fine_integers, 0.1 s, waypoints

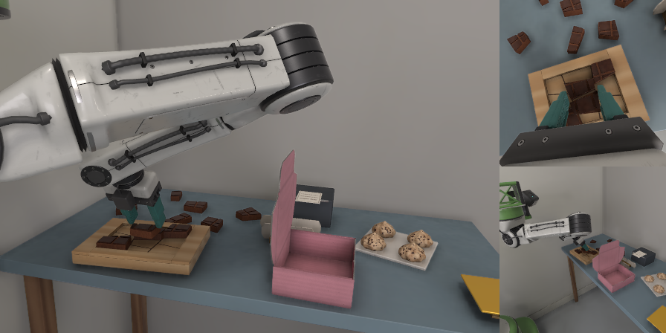R 782 26 79, 50 -3 -87, -7 -100 0, 54. Camera 65 -319 402, 95 17 -26, 18 -98 3
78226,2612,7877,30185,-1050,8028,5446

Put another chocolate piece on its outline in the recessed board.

78244,2607,7341,30095,-1088,8103,4862
